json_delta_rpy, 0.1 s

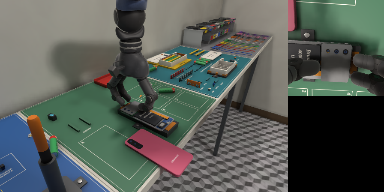R 716 44 32, 0 -1 -100, 89 45 -1, 48, tips 0 -36 159, 15 34 160, -15 35 160. Base. Camera 246 230 349, 79 -38 -49, -43 -90 1

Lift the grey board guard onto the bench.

{"arm": {"position": {"x": 0.0, "y": 0.0, "z": -2.0}}}
